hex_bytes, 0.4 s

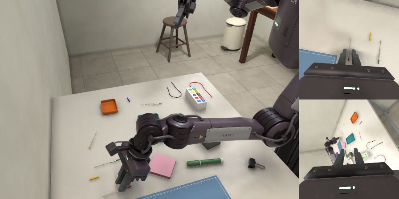R 114 382 1046, -41 58 -70, 11 80 59, 30. L -88 639 432, -40 90 -18, -40 0 92, 17. Base. Camera 673, 0 60 80, 100 1 0

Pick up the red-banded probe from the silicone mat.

800800800800800800B987EE80A83E800800800DFA800800800
